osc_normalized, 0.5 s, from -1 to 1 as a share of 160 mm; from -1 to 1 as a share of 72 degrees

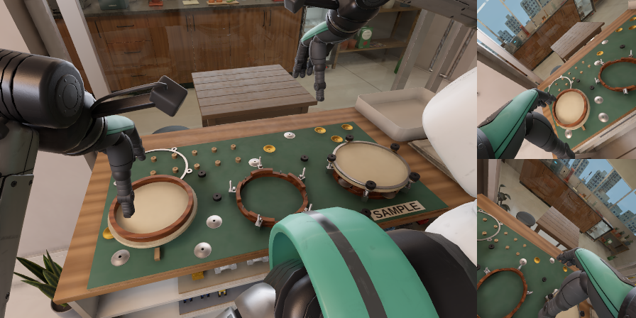R 495 67 346, 1 0 -100, 100 0 1, 96, tips 15 -12 123, 21 106 124, 4 106 125, -13 107 122, -28 104 102. L 317 418 301, 1 0 -100, -100 0 -1, 96, tips 15 12 123, 21 -106 124, 4 -106 125, -13 -107 122, -28 -104 102. Base. Camera 12 310 569, 76 -14 -64, -19 -98 -1

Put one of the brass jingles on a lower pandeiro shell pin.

[0.000, 0.002, 0.000, 0.000, 0.000, 0.000, -1.00, 0.000, 0.000, 0.000, 0.000, 0.000, 0.000, 0.000, 0.000, 0.000, 0.000, 0.000, 0.000, 0.000, 0.000, 0.000, 0.000, 0.000, 0.000, 0.000, 0.000, 0.000, -1.00, 0.000, 0.000, 0.000, 0.000, 0.000, 0.000, 0.000, 0.000, 0.000, 0.000, 0.000, 0.000, 0.000, 0.000, 0.000, -0.157, 0.519, 0.026]
